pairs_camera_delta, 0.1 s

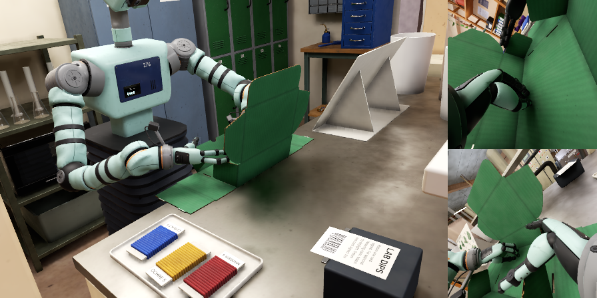R -27 -9 945, 70 -31 65, 72 33 -61, 81, tips 11 -24 96, 17 101 98, 7 107 93. L 98 27 1028, 31 94 17, 20 -23 95, 6, tips 12 -30 104, 18 -50 106, 3 -49 105. Base. Camera 456, -9 -91 -39

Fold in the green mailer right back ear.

R: position x=-10 y=+5 z=+13 rotation rx=-1.2 ry=+0.2 rz=-1.3 thumb thumb_x=+1 thumb_y=-2 thumb_z=-2 index index_x=+0 index_y=+4 index_z=-4 middle middle_x=-6 middle_y=+4 middle_z=-3 | L: position x=+2 y=+7 z=+3 rotation rx=+0.2 ry=-0.2 rz=+0.1 grip=+11 thumb thumb_x=+4 thumb_y=+11 thumb_z=+2 index index_x=+0 index_y=+1 index_z=+0 middle middle_x=+0 middle_y=+0 middle_z=+0 | base forward=+0 left=+0 turn_left=+0.0
